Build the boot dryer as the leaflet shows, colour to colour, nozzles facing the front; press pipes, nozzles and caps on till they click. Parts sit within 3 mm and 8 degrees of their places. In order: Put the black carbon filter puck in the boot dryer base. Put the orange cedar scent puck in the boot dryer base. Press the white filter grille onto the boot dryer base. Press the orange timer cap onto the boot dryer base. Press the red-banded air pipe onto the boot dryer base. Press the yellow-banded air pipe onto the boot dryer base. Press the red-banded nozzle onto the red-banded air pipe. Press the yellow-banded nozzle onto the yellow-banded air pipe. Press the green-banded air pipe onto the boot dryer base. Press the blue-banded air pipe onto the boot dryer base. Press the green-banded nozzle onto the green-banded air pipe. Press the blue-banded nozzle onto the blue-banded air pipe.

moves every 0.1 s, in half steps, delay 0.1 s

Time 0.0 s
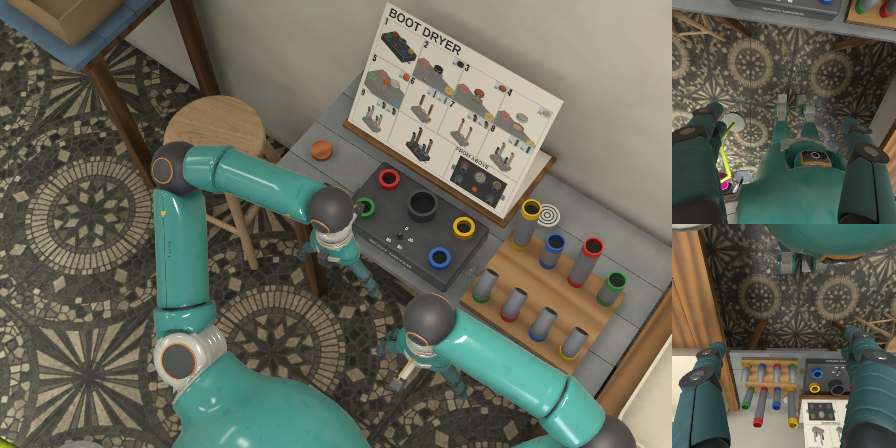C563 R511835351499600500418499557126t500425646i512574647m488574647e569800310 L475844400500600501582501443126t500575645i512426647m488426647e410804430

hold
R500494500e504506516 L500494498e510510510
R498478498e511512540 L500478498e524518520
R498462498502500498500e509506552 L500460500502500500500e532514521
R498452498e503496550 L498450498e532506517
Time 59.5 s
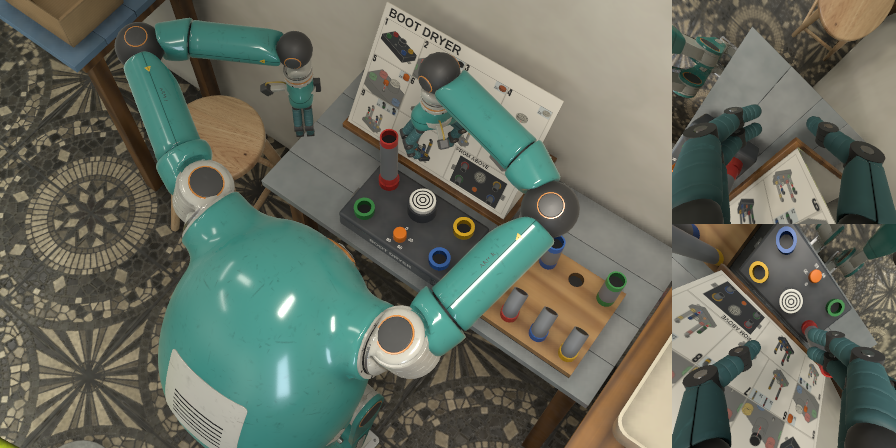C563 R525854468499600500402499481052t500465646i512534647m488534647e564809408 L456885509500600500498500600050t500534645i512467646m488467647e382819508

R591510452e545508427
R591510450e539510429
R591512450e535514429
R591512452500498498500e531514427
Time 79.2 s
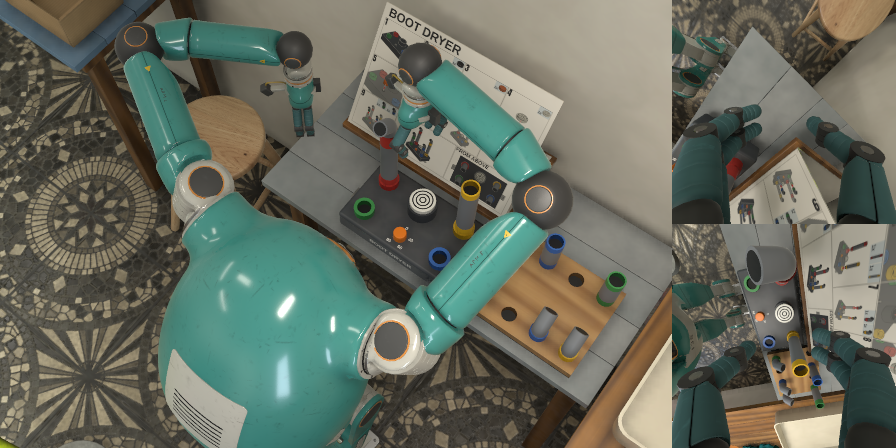C563 R517840462502600501570498572062t500460645i512539647m488539647e558793405 L456885509500600500498500600050t500534645i512467646m488467647e382819508

R569532425498436500500
R569534425498436500500e555534417
R567534425498436500500e546532411
R567534425498436500500
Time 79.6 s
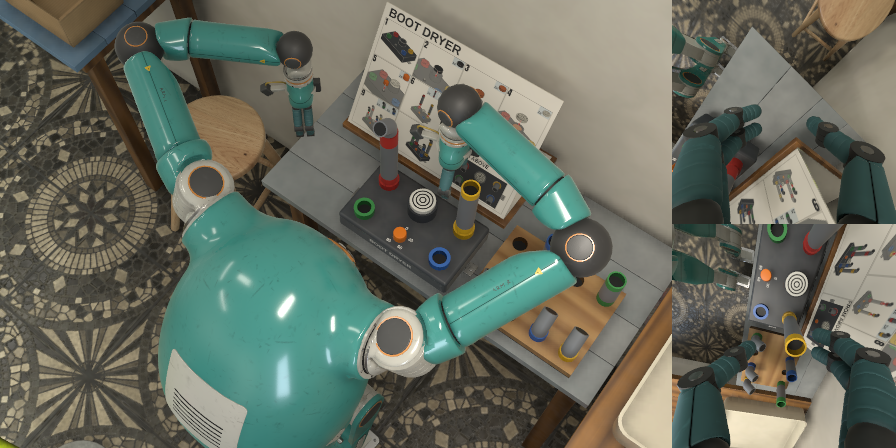C563 R532847445501600502529498596062t500460645i512539647m488539647e573801387 L456885509500600500498500600050t500534645i512467646m488467647e382819508

R567536425498436500500
R567536425498436500500
R567536425498436500500
R567536425498436500500
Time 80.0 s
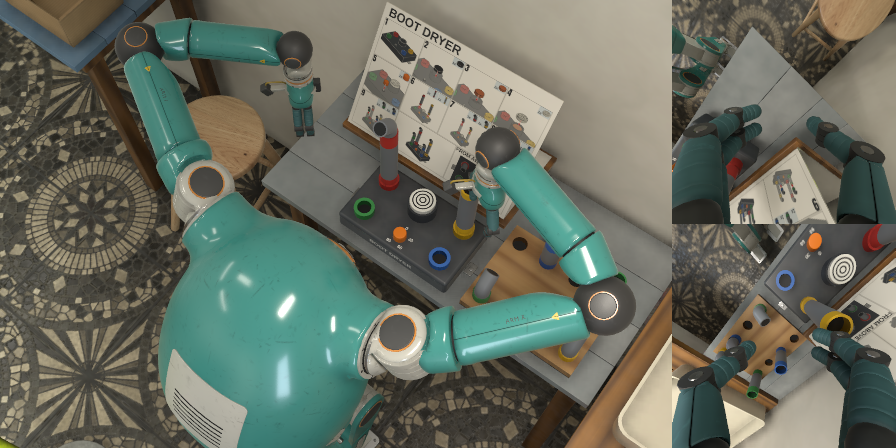C563 R546855429500600502482498598062t500460645i512539647m488539647e580809366 L456885509500600500498500600050t500534645i512467646m488467647e382819508

R565538427498436500500e494516396
R565540427498436500500e484508396
R567540427498436500500
R567540427498436498500
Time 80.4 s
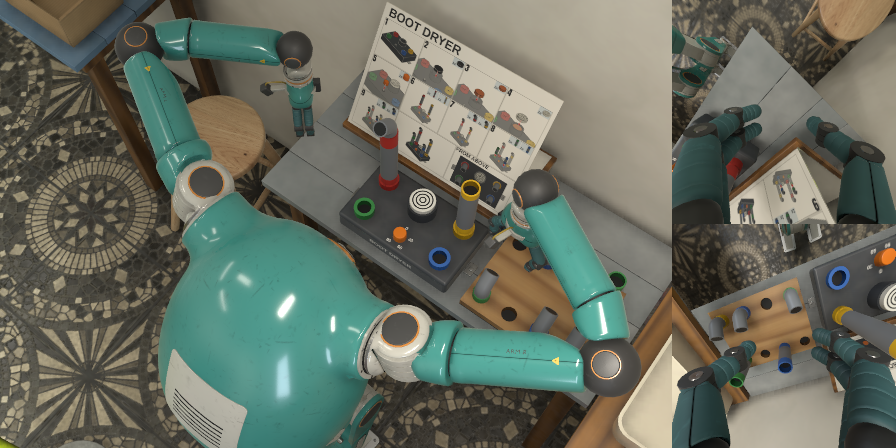C563 R561863413499600501439499580062t500460645i512539647m488539647e580813343 L456885509500600500498500600050t500534645i512467646m488467647e382819508

R565542427500436498500
R565542427500434500500
R565544427500434500500
R563546429500436498500
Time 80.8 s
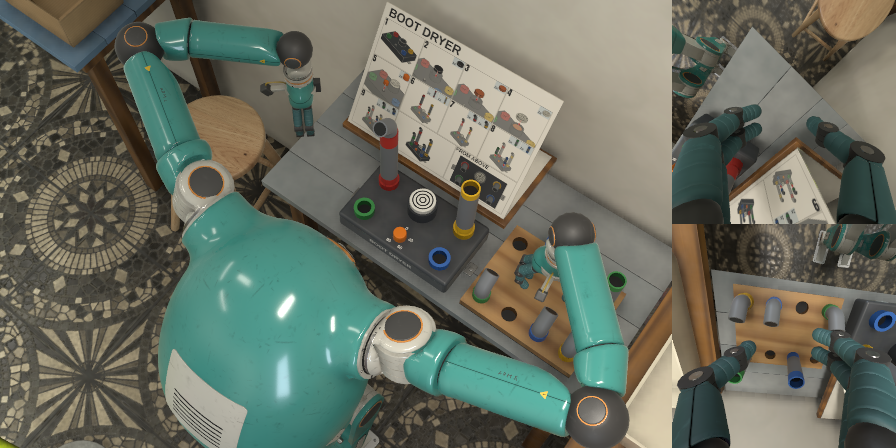C563 R575872397499600501410499543062t500460645i512539647m488539647e572814324 L456885509500600500498500600050t500534645i512467646m488467647e382819508

R561548433500438498500
R555548439498440498500
R543544453500452498500
R527536470500466500500
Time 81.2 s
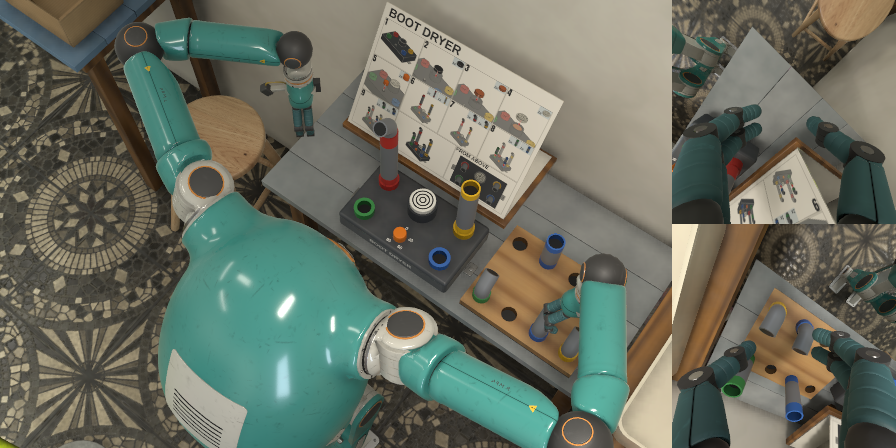C563 R587883383500600500400500500062t500460645i512539647m488539647e565812314 L456885509500600500498500600050t500534645i512467646m488467647e382819508

R514526486500480500500
R504518496500490498500
R500512500
hold
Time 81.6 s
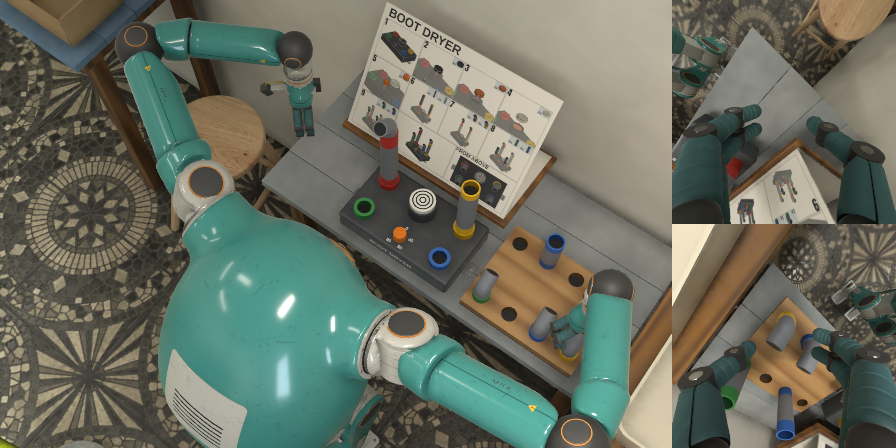C563 R590888380500600500401500487062t500460645i512539647m488539647e564811313 L456885509500600500498500600050t500534645i512467646m488467647e382819508

hold
R500502500
hold
hold
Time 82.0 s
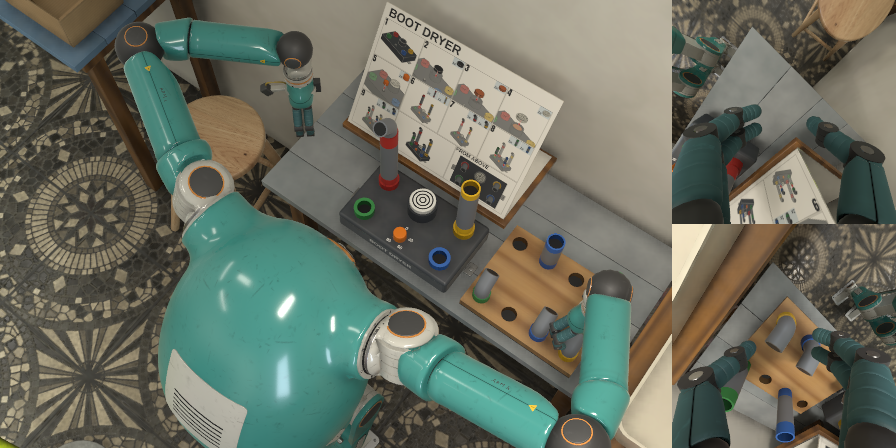C563 R590889380501600500401501487062t500460645i512539647m488539647e564811313 L456885509500600500498500600050t500534645i512467646m488467647e382819508

R500518500500502502500
R500540500
R500562500498502500500
R498574502500502500500
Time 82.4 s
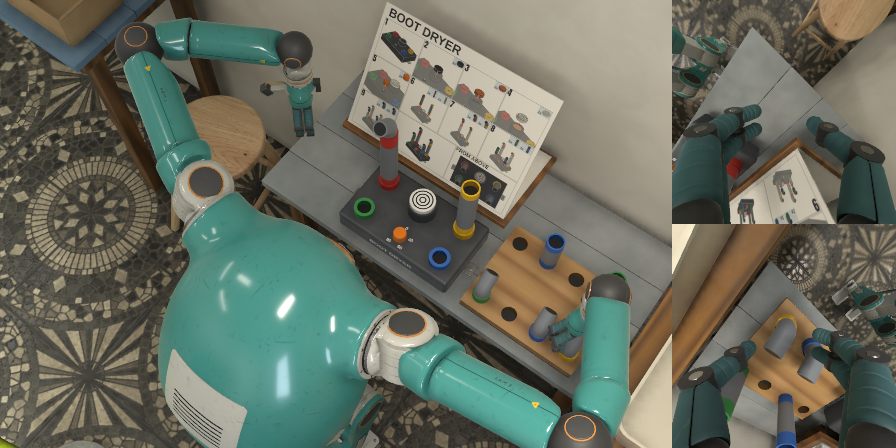C563 R590894380500600500401500488062t500460645i512539647m488539647e565812314 L456885509500600500498500600050t500534645i512467646m488467647e382819508

R496572502
R496564502t500504500i500496500m500496500
R496546502t500512500i500488500m500488500
R496530504t500512500i500488500m500488500
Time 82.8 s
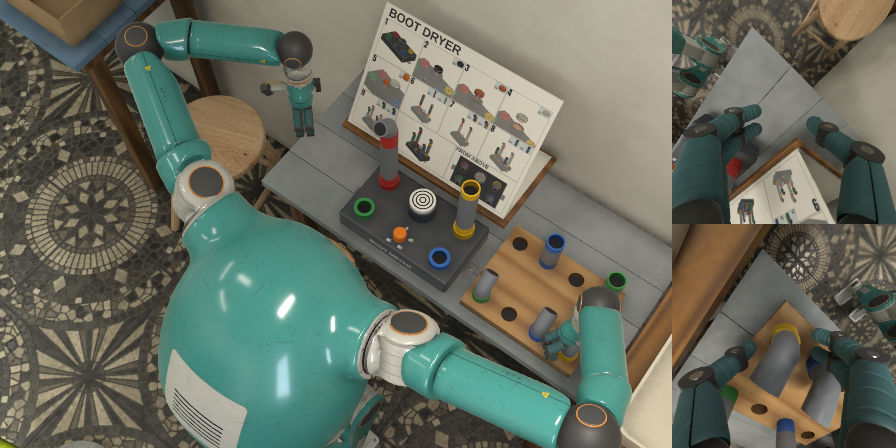C563 R590909381500600500401500489058t500462645i512537647m488537647e569815318 L456885509500600500498500600050t500534645i512467646m488467647e382819508

R498514504t500512500i500488500m500488500
Rt500512500i500488500m500488500
R500500498t500509498i500493498m500492498
Rt500521491i500483494m500483494
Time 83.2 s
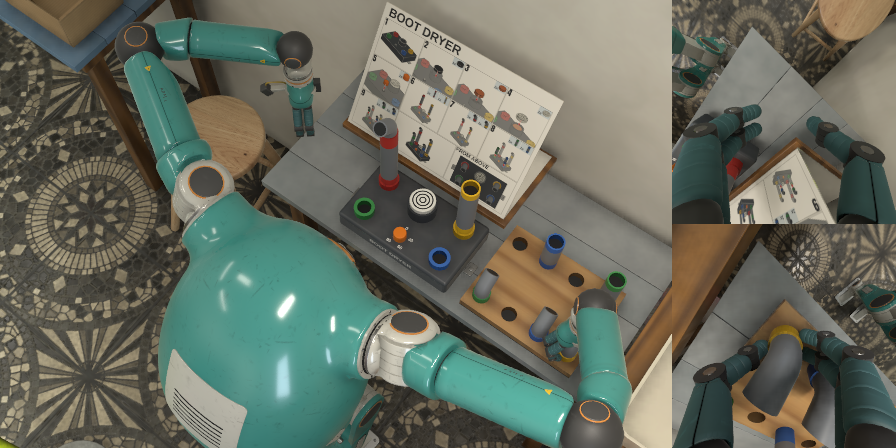C563 R589912381500600500401500489032t500475646i512524647m488523647e570816319 L456885509500600500498500600050t500534645i512467646m488467647e382819508

Rt500534482i500474488m500474488
Rt500536480i500472488m500472488
Ri500470487m500471487
Rt500535481
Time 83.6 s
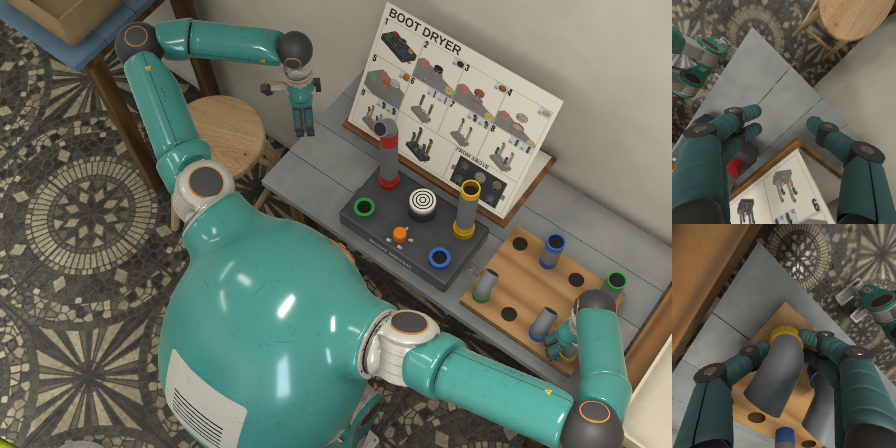C563 R589912381500600500401500489028t500478644i512523646m488522646e570816319 L456885509500600500498500600050t500534645i512467646m488467647e382819508

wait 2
R500478500
R500456500500504500500
R496430504500532500500
R492414510498560502500
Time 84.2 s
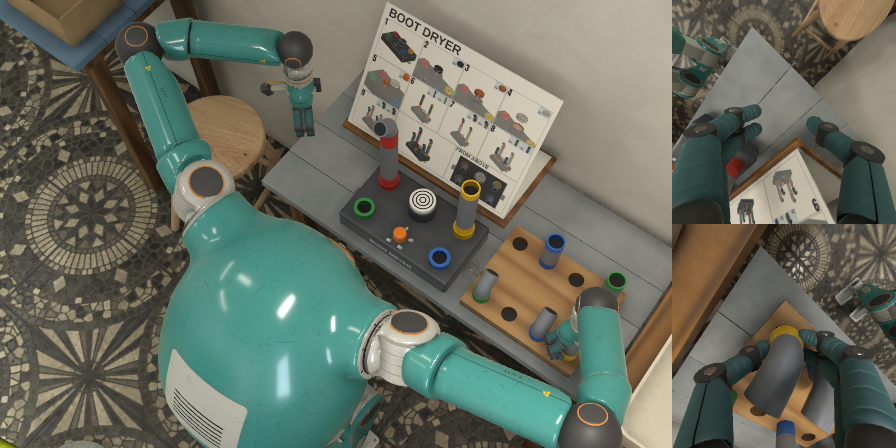C563 R589908381500600500400500490028t500478644i512523646m488522646e569815318 L456885509500600500498500600050t500534645i512467646m488467647e382819508

R486410520498576502500
R481412530500580500500e498500496
R471416543500582500500
R465424551500582502500
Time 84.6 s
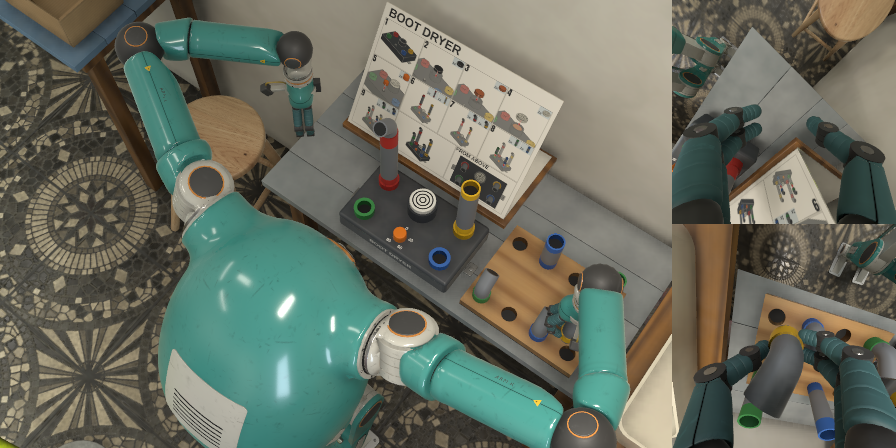C563 R586889385500600500408500540028t500478644i512523646m488522646e566813315 L456885509500600500498500600050t500534645i512467646m488467647e382819508

R459434557500582502500
R457438563500582500500
R453444565500582500500
R451448567502582502500
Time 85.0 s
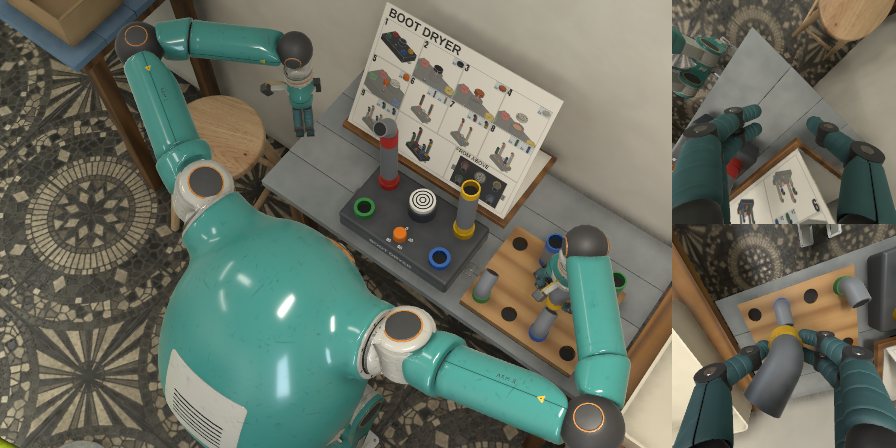C563 R578873397500600501448499585028t500478644i512523646m488522646e571813322 L456885509500600500498500600050t500534645i512467646m488467647e382819508

R449452571502582502500
R449456573502582500500
R447458573500584500500
R447460573502584500500e518486594
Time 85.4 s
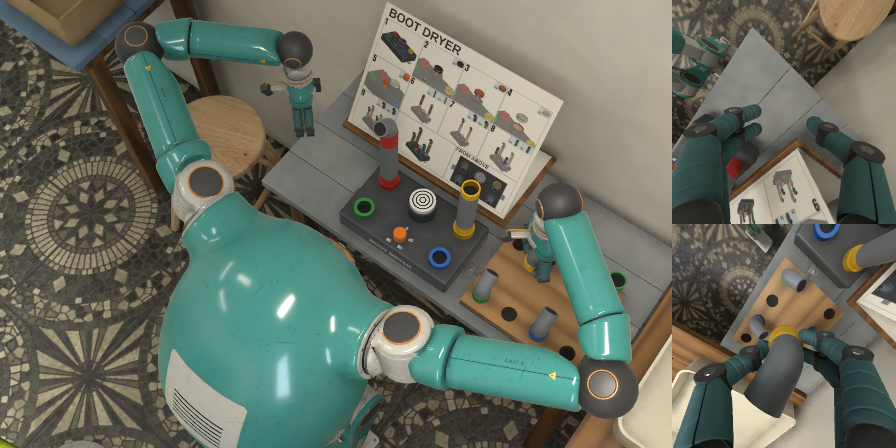C563 R567863412500600502505498600028t500478644i512523646m488522646e578814338 L456885509500600500498500600050t500534645i512467646m488467647e382819508

R447460575502582500500
R445462575502582500500
R445466575502582500500
R447468575502582500500
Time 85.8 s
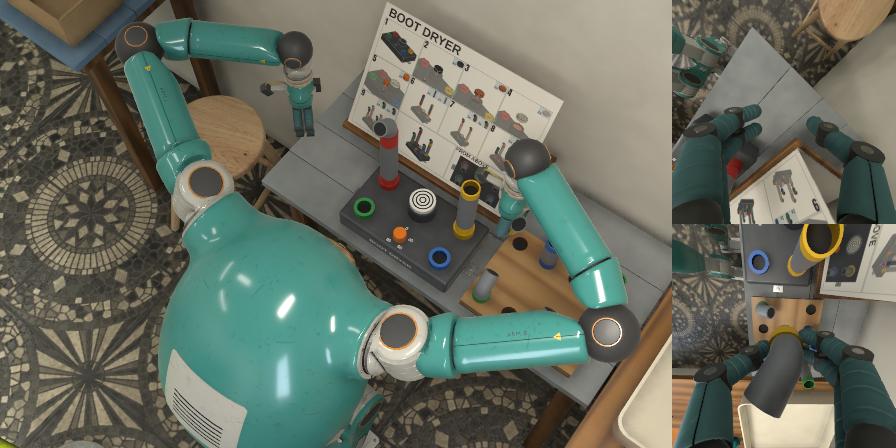C563 R555854428502600502561497579028t500478644i512523646m488522646e581811359 L456885509500600500498500600050t500534645i512467646m488467647e382819508

R447470575502582500500e478468594
R449474569500576500500e472466587
R459486555500560500500e475476564
R473498538502542500500
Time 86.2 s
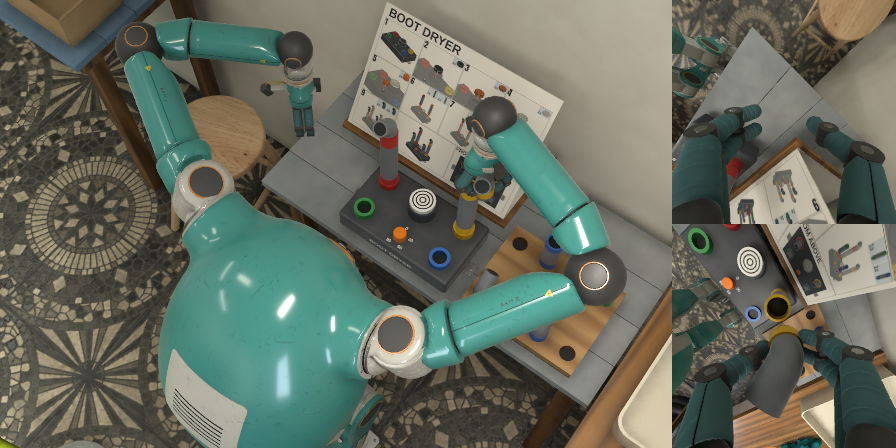C563 R544848444503600501595497532028t500478644i512523646m488522646e577805379 L456885509500600500498500600050t500534645i512467646m488467647e382819508

R486510518502522500500
R496512506
R502512500
R502508498
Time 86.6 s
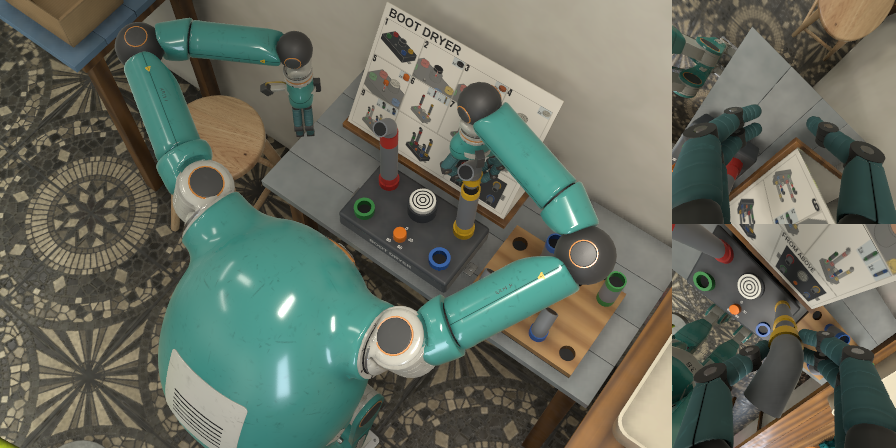C563 R540849449503600500599497513028t500478644i512523646m488522646e575803385 L456885509500600500498500600050t500534645i512467646m488467647e382819508

hold
hold
hold
R500508500502504502500
R500516498
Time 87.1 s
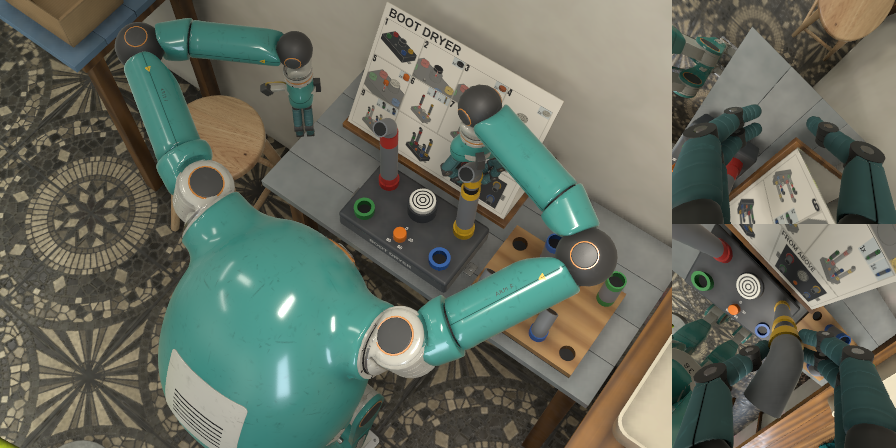C563 R540850449503600501599497513028t500478644i512523646m488522646e575804385 L456885509500600500498500600050t500534645i512467646m488467647e382819508

R502518498502504502500
R500518500
R500520500
R500524500
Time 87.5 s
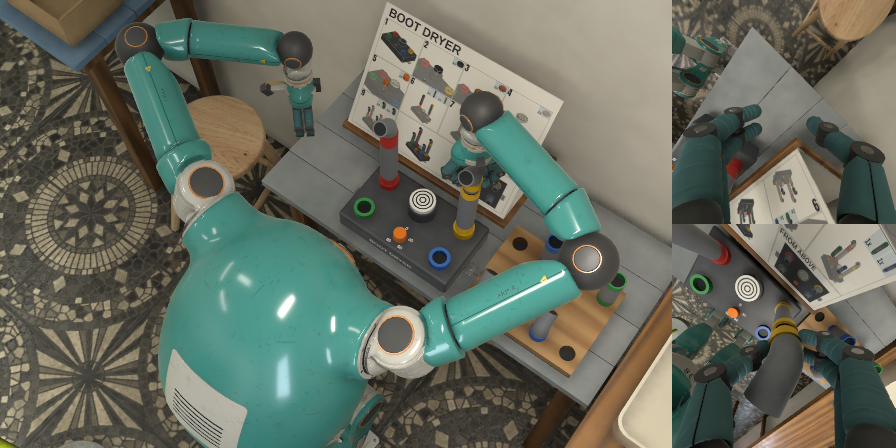C563 R540853449502600502599498510028t500478644i512523646m488522646e576806384 L456885509500600500498500600050t500534645i512467646m488467647e382819508

R500524500
R500522500
R500520500
R500528500
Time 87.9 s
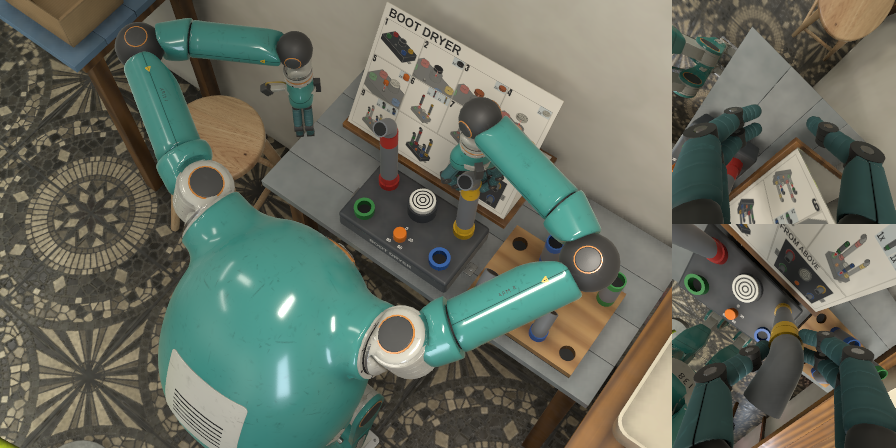C563 R540857449502600502599498510028t500478644i512523646m488522646e577807384 L456885509500600500498500600050t500534645i512467646m488467647e382819508

R500532500
R500532498
R502532498
R502532500
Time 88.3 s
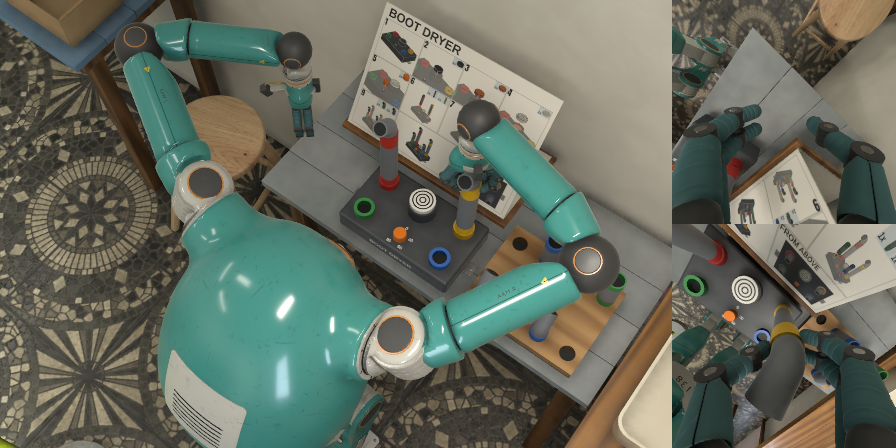C563 R540858449503600504599497510028t500479643i512524646m488523645e577808383 L455885509500600500498500600050t500534645i512467646m488467647e382819508

hold
hold
R502518500
R502506500
R502500500
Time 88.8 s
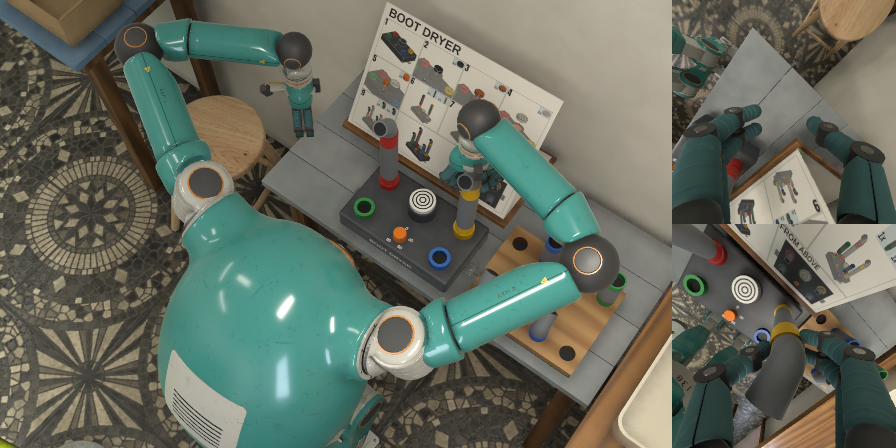C563 R540858449503600503599497510028t500479643i512524646m488523645e577808384 L455885509500600500498500600050t500534645i512467646m488467647e382820508

R502496500
hold
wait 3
R500498500t500519493i500484496m500485496
R500500500t500501500i500499500m500499500
